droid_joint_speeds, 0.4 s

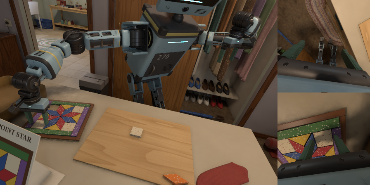R joints 127 105 -121 60 -82 71 -14, 187 -808 819, 0 0 -100, -52 -85 0, 59. L joints 121 36 -65 114 107 -113 83, 407 149 1112, 0 0 -100, 0 -100 0, 110. Torso joints 417. Base. Camera 859 -741 1362, -69 49 -53, 52 85 11

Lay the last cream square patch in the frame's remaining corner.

[-0.04, 0.17, 0.29, 0.67, -0.33, 0.18, 0.64, 0.40, 0.00, 0.00, 0.00, 0.00, 0.00, 0.00, 0.00, 0.00, -0.001, 0.000, 0.000, 0.000]
